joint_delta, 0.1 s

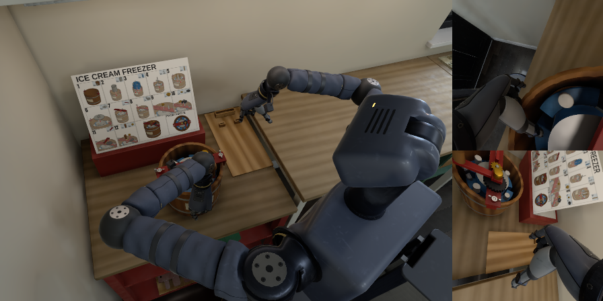R joints 80 49 -74 108 72 -82 17, 527 -197 283, -13 -27 -95, 77 57 -27, 68, tips 15 -10 124, 15 102 125, 6 44 74, -10 40 66, -21 39 60. L joints 82 33 -105 107 85 -84 -156, 439 121 127, 24 -34 -91, 58 -70 42, 68, tips 16 10 123, 15 -104 124, 6 -44 74, -9 -40 66, -21 -39 60. Torso joints 723. Base. Camera 24 408 1063, 45 -43 -78, -63 -78 6

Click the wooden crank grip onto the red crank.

R500499500499500500500501t499501500i500501500m500500500r500500499l500500500 L497498498497498501499496t500496501i500501501m500500501r500500500l500500500 B500500500
